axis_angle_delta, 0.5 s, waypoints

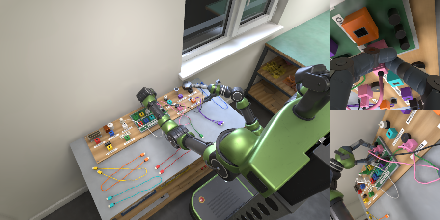R 562 -70 1025, 69 37 -62, -44 -46 -77, 126, tips 0 -75 145, 12 74 146, -12 74 146. L 762 135 862, -8 -33 -94, 88 -48 9, 0, tips 0 8 143, 12 5 140, -12 -20 147. Base. Camera -47 587 1995, 51 -33 -79, -56 -83 -2

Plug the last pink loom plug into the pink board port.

right position: 0.0 0.0 0.0; thumb: 0.0 0.0 0.0; index: 0.0 0.0 0.0; middle: 0.0 -0.1 0.0
left position: 0.0 0.0 -0.2; rotation: 0.59 -0.78 -0.21 0.2; gripper: 2.5; thumb: 0.0 1.2 0.2; index: 0.0 -2.2 0.6; middle: 0.0 -0.9 -0.1
base: 0.0 0.0 0.0
